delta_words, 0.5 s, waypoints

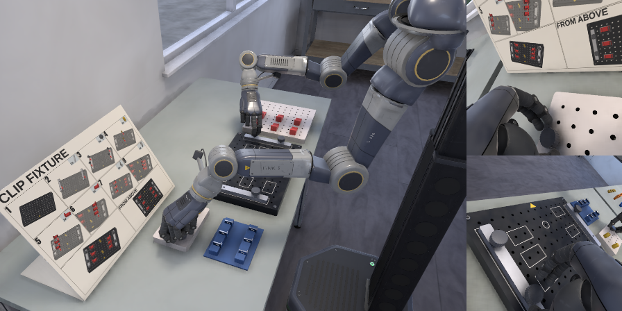R 85 656 1066, 1 100 0, 9 0 -100, 33, tips 15 23 124, 24 70 125, 6 71 125, -10 40 66, -22 39 60. L -128 690 599, 1 100 0, 91 -1 40, 33, tips 15 -23 124, 24 -71 125, 6 -71 126, -10 -41 65, -22 -39 59. Base. Camera 709, 1 59 81, 100 -1 0

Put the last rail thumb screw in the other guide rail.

R right 0 open 1t500500500i500500500m500500500r500500500l500500500 L down 5 tipaway 0 close 10t500495500i500505500m500505500r500500500l500499500 B500500500
